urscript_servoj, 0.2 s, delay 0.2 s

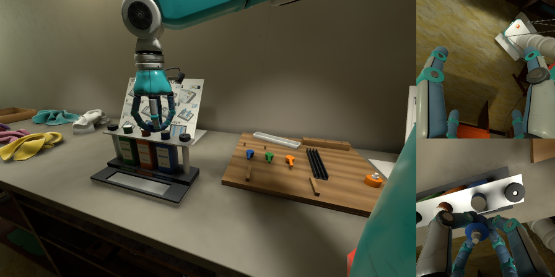R joints 92 59 -94 94 101 -73 -93, 495 -253 981, 0 0 -100, -81 58 0, 22, tips 0 -25 122, 9 0 122, 0 10 122, -26 0 123. L joints 88 78 -44 115 -61 114 -25, 347 300 1220, 0 0 -100, 0 -100 0, 126, tips 0 73 123, 73 0 123, 0 -73 123, -73 0 123. Torso joints 481. Base. Head -46 23. Camera 141 -66 1110, 64 -66 -39, -72 -70 0
servoj([1.6037, 1.0219, -1.6436, 1.6465, 1.7636, -1.2730, -1.6238]) # right
rq_move(211) # right
set_thumb([0.000, -0.025, 0.122]) # right
set_index([0.009, 0.000, 0.122]) # right
set_middle([0.000, 0.010, 0.122]) # right
set_ring([-0.026, 0.000, 0.123]) # right
servoj([1.5342, 1.3649, -0.7766, 2.0005, -1.0644, 1.9851, -0.4337]) # left
rq_move(0) # left
set_thumb([0.000, 0.073, 0.123]) # left
set_index([0.073, 0.000, 0.123]) # left
set_middle([0.000, -0.073, 0.123]) # left
set_ring([-0.073, 0.000, 0.123]) # left
set_torso([0.481])
set_base([0.000, 0.000, 0.0000])
set_head([-0.7967, 0.4039])

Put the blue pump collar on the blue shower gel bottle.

servoj([1.5961, 1.0231, -1.6402, 1.6460, 1.7581, -1.2641, -1.6428]) # right
rq_move(241) # right
set_thumb([0.000, -0.012, 0.117]) # right
set_index([-0.005, -0.002, 0.113]) # right
set_middle([-0.002, -0.004, 0.114]) # right
set_ring([-0.005, -0.002, 0.113]) # right
set_base([0.000, 0.000, -0.0002])
set_head([-0.7938, 0.4031])
